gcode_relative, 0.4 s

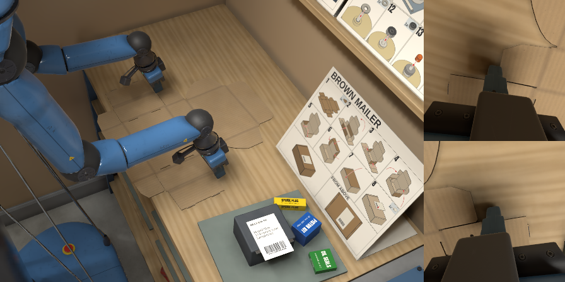R 542 -189 16, 25 -6 -97, 5 -100 8, 0. L 514 209 18, 24 11 -96, 9 -99 -9, 0. Base. Camera 95 -1051 1255, 29 59 -75, 90 -43 1

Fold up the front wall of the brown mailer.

T1 G91 G1 X-17.0 Y50.0 Z27.0 A1.6 B0.7 C0.2 S40.0
T2 G91 G1 X-36.4 Y-26.0 Z24.9 A4.0 B1.0 C-16.9 S39.0
